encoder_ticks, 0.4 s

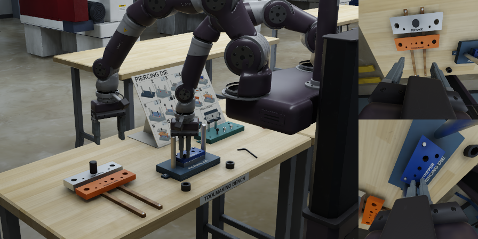R joints -42 63 18 80 -1 19 92, 379 95 71, 0 0 -100, -76 -65 0, 12. L joints 23 28 53 63 0 35 -39, 452 359 185, 0 1 -100, -28 -96 -1, 70. Torso joints 917. Base. Camera -681 1221 736, 66 -68 -33, -72 -69 0
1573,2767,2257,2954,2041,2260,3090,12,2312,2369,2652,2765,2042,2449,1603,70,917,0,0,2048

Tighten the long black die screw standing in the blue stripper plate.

1574,2764,2263,2949,2043,2264,3493,27,2312,2369,2652,2765,2042,2449,1603,70,917,0,0,2048
